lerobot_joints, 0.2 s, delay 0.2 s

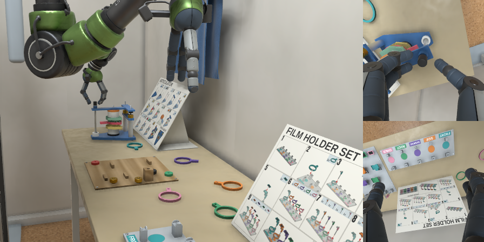R joints 38 -4 135 -35 -105 -137, 301 -469 402, 0 1 -100, 14 99 1, 126, tips 0 -75 146, 12 74 147, -12 74 147. L joints 57 14 74 -36 -91 -86, 289 640 174, 6 -3 -100, -87 49 -6, 35, tips 0 27 146, 12 -26 147, -12 -26 146. Torso joints 840. Base. Camera 47 -1145 481, 34 91 -22, 94 -34 3
{"right_j1.pos": 38.1, "right_j2.pos": -4.3, "right_j3.pos": 135.3, "right_j4.pos": -35.1, "right_j5.pos": -105.5, "right_j6.pos": -137.5, "right_grip.pos": 100, "right_thumb_x.pos": 0.0, "right_thumb_y.pos": -74.9, "right_thumb_z.pos": 145.6, "right_index_x.pos": 11.5, "right_index_y.pos": 73.7, "right_index_z.pos": 146.7, "right_middle_x.pos": -11.5, "right_middle_y.pos": 73.7, "right_middle_z.pos": 146.7, "left_j1.pos": 56.8, "left_j2.pos": 13.9, "left_j3.pos": 74.3, "left_j4.pos": -36.2, "left_j5.pos": -90.9, "left_j6.pos": -85.5, "left_grip.pos": 28, "left_thumb_x.pos": 0.0, "left_thumb_y.pos": 27.0, "left_thumb_z.pos": 145.8, "left_index_x.pos": 11.5, "left_index_y.pos": -25.5, "left_index_z.pos": 146.5, "left_middle_x.pos": -11.5, "left_middle_y.pos": -25.6, "left_middle_z.pos": 146.4, "t1.pos": 840.0, "forward.pos": 0.0, "left.pos": 0.0, "turn_left.pos": 0.0}

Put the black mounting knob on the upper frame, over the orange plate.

{"right_j1.pos": 38.1, "right_j2.pos": -4.3, "right_j3.pos": 135.3, "right_j4.pos": -35.1, "right_j5.pos": -105.5, "right_j6.pos": -137.5, "right_grip.pos": 100, "right_thumb_x.pos": 0.0, "right_thumb_y.pos": -74.8, "right_thumb_z.pos": 145.6, "right_index_x.pos": 11.5, "right_index_y.pos": 73.6, "right_index_z.pos": 146.8, "right_middle_x.pos": -11.5, "right_middle_y.pos": 73.6, "right_middle_z.pos": 146.8, "left_j1.pos": 52.3, "left_j2.pos": 10.0, "left_j3.pos": 84.5, "left_j4.pos": -36.2, "left_j5.pos": -100.1, "left_j6.pos": -83.5, "left_grip.pos": 36, "left_thumb_x.pos": 0.0, "left_thumb_y.pos": 32.1, "left_thumb_z.pos": 145.8, "left_index_x.pos": 11.5, "left_index_y.pos": -30.7, "left_index_z.pos": 146.5, "left_middle_x.pos": -11.5, "left_middle_y.pos": -30.8, "left_middle_z.pos": 146.4, "t1.pos": 840.0, "forward.pos": -0.1, "left.pos": 0.0, "turn_left.pos": 0.0}
